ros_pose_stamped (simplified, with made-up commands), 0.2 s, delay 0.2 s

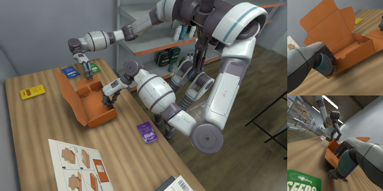R 598 -340 827, 4 59 -81, 3 81 59, 68, tips 21 14 153, 30 102 154, 6 103 154. L 574 -24 877, 2 0 -100, -100 6 -2, 0, tips 21 -49 152, 29 -67 154, 5 -67 154. Base. Camera 804 499 1562, -46 -51 -73, -83 54 14
right_pose: {position: {x: 0.5983, y: -0.3400, z: 0.8269}, orientation: {x: 0.022, y: 0.950, z: 0.311, w: 0.012}}
right_gripper: {position: 0.0679}
right_thumb: {thumb_x: 0.0215, thumb_y: 0.0139, thumb_z: 0.1530}
right_index: {index_x: 0.0298, index_y: 0.1018, index_z: 0.1543}
right_middle: {middle_x: 0.0058, middle_y: 0.1026, middle_z: 0.1545}
left_pose: {position: {x: 0.5735, y: -0.0242, z: 0.8768}, orientation: {x: -0.684, y: 0.729, z: -0.004, w: 0.007}}
left_gripper: {position: 0.0000}
left_thumb: {thumb_x: 0.0212, thumb_y: -0.0495, thumb_z: 0.1522}
left_index: {index_x: 0.0288, index_y: -0.0667, index_z: 0.1542}
left_middle: {middle_x: 0.0051, middle_y: -0.0674, middle_z: 0.1539}
base: {forward: 0.0000, left: 0.0000, turn_left: 0.000}

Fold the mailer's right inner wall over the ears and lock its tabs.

right_pose: {position: {x: 0.5997, y: -0.3105, z: 0.8293}, orientation: {x: 0.022, y: 0.950, z: 0.310, w: 0.012}}
right_gripper: {position: 0.0683}
right_thumb: {thumb_x: 0.0216, thumb_y: 0.0135, thumb_z: 0.1531}
right_index: {index_x: 0.0298, index_y: 0.1020, index_z: 0.1543}
right_middle: {middle_x: 0.0058, middle_y: 0.1031, middle_z: 0.1544}
left_pose: {position: {x: 0.5753, y: -0.0241, z: 0.8804}, orientation: {x: -0.685, y: 0.729, z: -0.003, w: 0.007}}
left_thumb: {thumb_x: 0.0247, thumb_y: -0.0732, thumb_z: 0.1425}
left_index: {index_x: 0.0295, index_y: -0.0504, index_z: 0.1468}
left_middle: {middle_x: 0.0066, middle_y: -0.0592, middle_z: 0.1493}
base: {forward: 0.0001, left: -0.0001, turn_left: 0.000}
